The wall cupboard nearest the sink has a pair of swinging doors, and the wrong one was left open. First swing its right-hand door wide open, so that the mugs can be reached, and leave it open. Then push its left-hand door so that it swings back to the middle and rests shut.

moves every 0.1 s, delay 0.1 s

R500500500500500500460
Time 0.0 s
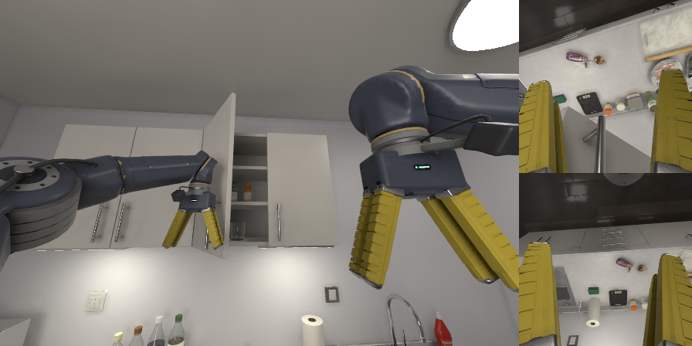C483 R545516305500600500400500509110e617494273 L452516380500600500400500509110e417493309

R500499508502503500460
R499498519504508501460
R498497533507514502500
R497497544511519503460
R497495554513524504462
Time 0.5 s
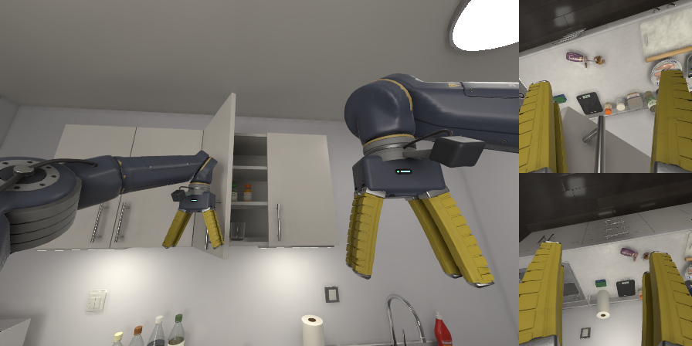C483 R545515317498600509404496526081e615494276 L452516380500600500400500509110e417493309

R496494561515527506500
R495494565516529509500
R495494566517530511500
R495494566517530513500
R494494566518530516500
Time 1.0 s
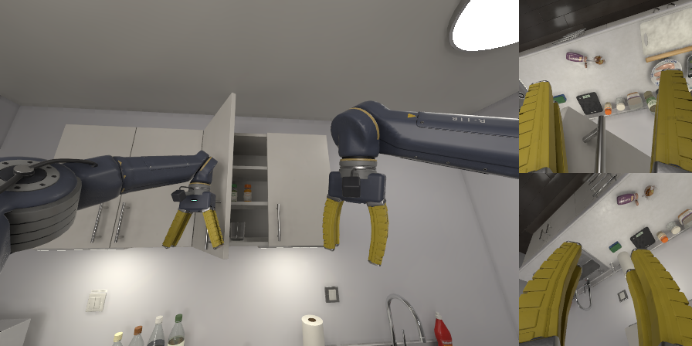C483 R542511352494592539435467568057e610498288 L452516380500600500400500509110e417493309

R494493567518530519500e496522530
R494494567518529521500
R493494566517529524500
R492494565517528527500
R492494563517526530500
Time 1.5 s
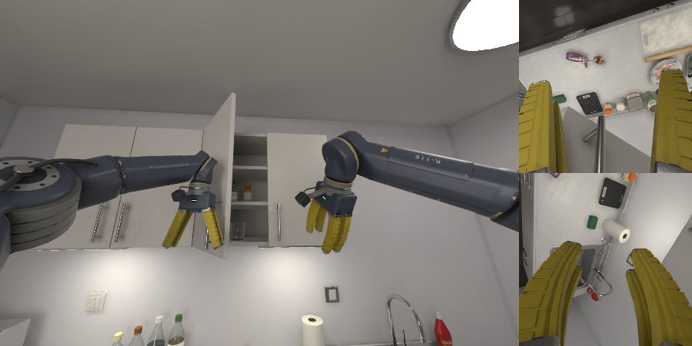C483 R539508383489576565488434575057e606509303 L452516380500600500400500509110e417493309

R492495562517524532500
R492495559517522534500e496541532
R491495556516520536500
R490495554515517538500
R490495551514514539500
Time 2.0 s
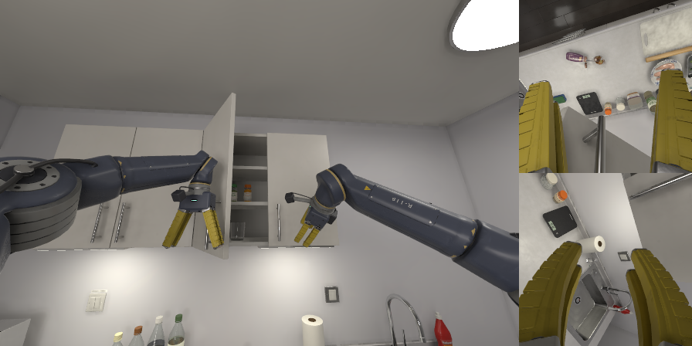C483 R535506412481547586555432549057e602528319 L452516380500600500400500509110e417493309

R490496548513511540500
R491497546513509541500
R491498542512507540500e485545522
R491498537511504537500e483541519
R492497528509501531500
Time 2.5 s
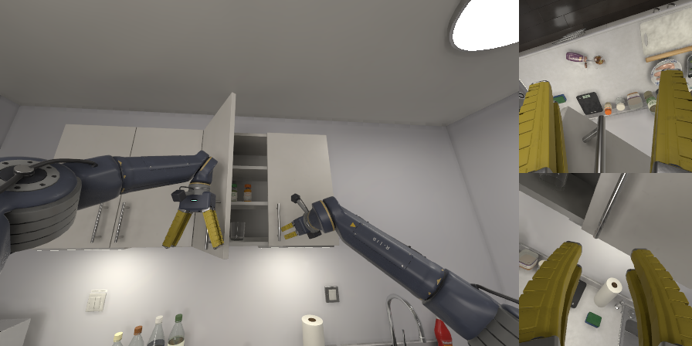C483 R530505435473513595593479529057e594550331 L452516380500600500400500509110e417493309

R493498522507500525500
R497498514505500516500
hold
R500499501502500502500
hold
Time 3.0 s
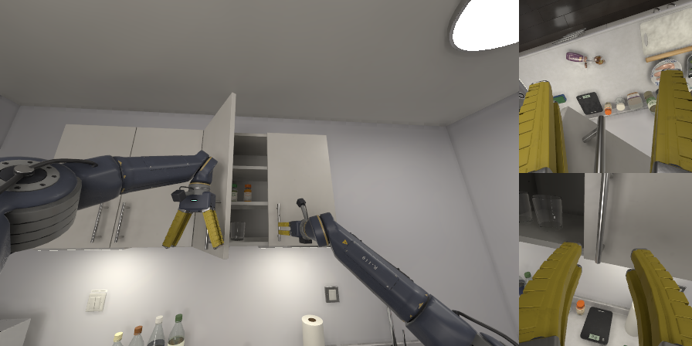C483 R528504441471500596596500529057e589559335 L452516380500600500400500509110e417493309

R499500500501500500485
R496498508
R491497523500500500500
R484496536
R483496542500500500500
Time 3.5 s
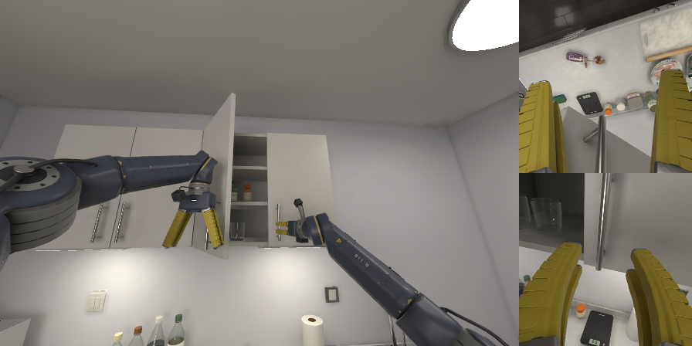C483 R524503449471500596596500529052e580556336 L452516380500600500400500509110e417493309

R486496540
R489498534
R492499525500501500464
R495499517
R498500509
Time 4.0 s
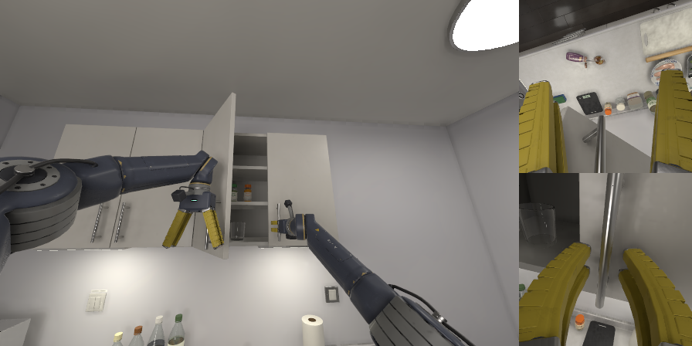C483 R519502465471501596596500529025e557544336 L452516380500600500400500509110e417493309

R499500504
hold
hold
hold
R502499493501499500500 L494497500503503500460
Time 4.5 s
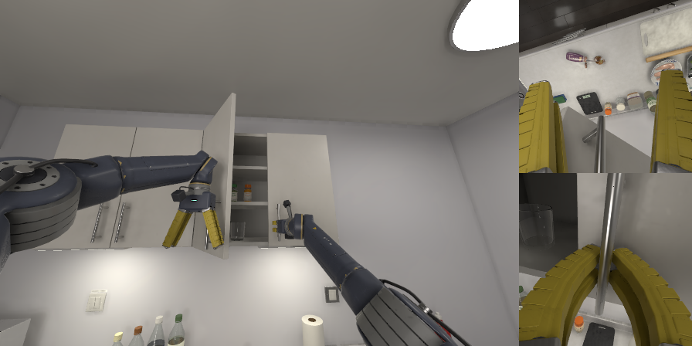C483 R519502466471500596596500529006e554542335 L452516380500600500400500509110e417493309

R504499484500498500500 L486494500507507501460
R509501473500497500500 L479491500511510502460
R512500464500496500500 L476490501514512502500
R519501455500495500500 L476489502515513502460
R525501450500494500500 L478489501514514502460
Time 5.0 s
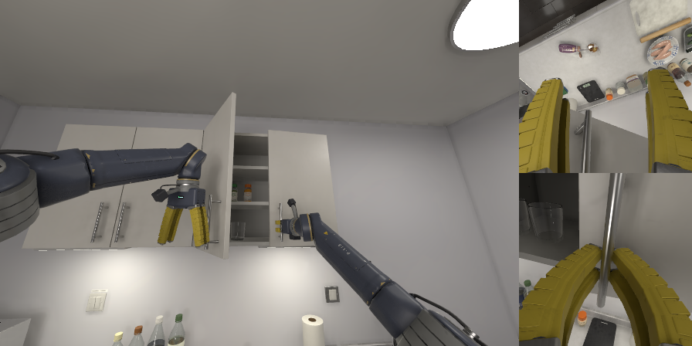C483 R523502451466500594594500534009e578554336 L442512380499598519404494526078e403492303

R531501450500494500497 L480490503514514502460
R535501453500494500505 L481492505514513502460
R538501457500494500500 L482492505514513502460
R541500459500494500500 L484492505515513502460
R544500462500494499500 L486493506515514502460
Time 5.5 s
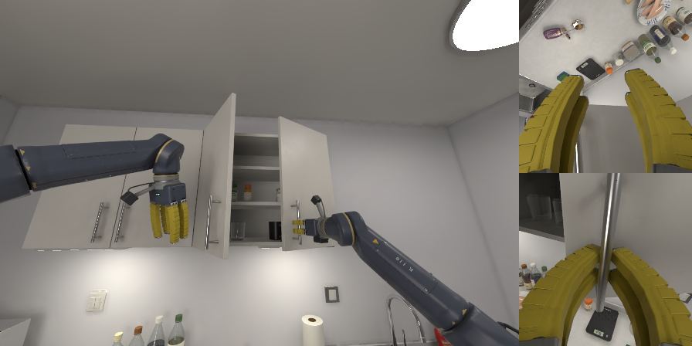C483 R539502427457499590590500543006e607562328 L432507382503590543413481545033e386496296

R546500464499494500500 L487494507514514502466
R549500468499494500500 L489494508514513502500
R551500471499494500500 L490494509514513502500
R552500475500494500500 L492495509514513502500
R553500478500494500500 L494496510514514502500
